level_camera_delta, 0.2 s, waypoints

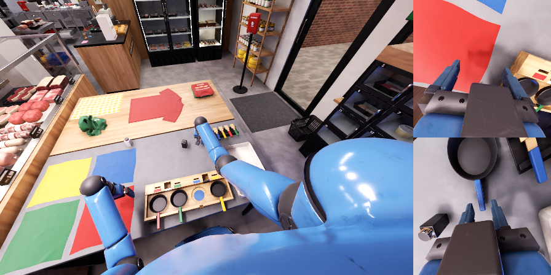R -32 773 619, 1 98 20, 100 0 -5, 39. L -430 733 210, -3 100 8, 93 0 36, 94. Base. Camera 820, 0 77 64, 100 0 0

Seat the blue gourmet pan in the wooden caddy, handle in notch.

R500519505500499500493 L500500500 B500500500
